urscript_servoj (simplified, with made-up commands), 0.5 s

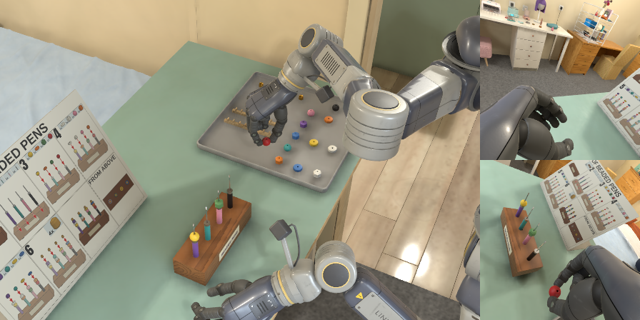R joints -46 101 95 115 -61 -84 -97, 462 -209 180, 0 -1 -100, 92 40 0, 6, tips 15 31 124, 16 59 125, 7 44 68, -10 41 61, -22 40 54. L joints 56 12 -71 121 -22 -71 100, 526 192 159, 73 -37 -57, -45 -89 0, 25, tips 15 -27 124, 21 -66 125, 4 -67 125, -12 -67 122, -27 -69 109. Torso joints 626. Base. Camera 393 808 1111, 9 -71 -70, -99 -12 0
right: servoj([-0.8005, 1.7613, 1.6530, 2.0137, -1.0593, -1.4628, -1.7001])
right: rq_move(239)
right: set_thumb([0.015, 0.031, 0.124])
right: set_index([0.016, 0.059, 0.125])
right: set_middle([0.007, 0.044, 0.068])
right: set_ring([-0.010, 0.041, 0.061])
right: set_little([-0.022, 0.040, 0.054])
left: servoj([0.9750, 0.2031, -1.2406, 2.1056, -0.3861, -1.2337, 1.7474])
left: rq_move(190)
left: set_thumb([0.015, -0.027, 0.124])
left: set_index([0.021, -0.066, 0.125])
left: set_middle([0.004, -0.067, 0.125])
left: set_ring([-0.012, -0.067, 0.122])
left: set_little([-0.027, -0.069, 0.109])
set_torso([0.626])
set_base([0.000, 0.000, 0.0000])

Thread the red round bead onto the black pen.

right: servoj([-1.0120, 1.6990, 1.6162, 1.8232, -1.0879, -1.2103, -1.2010])
right: rq_move(255)
right: set_thumb([0.015, 0.036, 0.123])
right: set_index([0.017, 0.055, 0.124])
right: set_little([-0.021, 0.040, 0.054])
left: servoj([0.9813, 0.1943, -1.2439, 2.1032, -0.3904, -1.2245, 1.7438])
left: rq_move(189)
left: set_index([0.021, -0.067, 0.125])
set_torso([0.627])
set_base([0.000, 0.000, 0.0001])
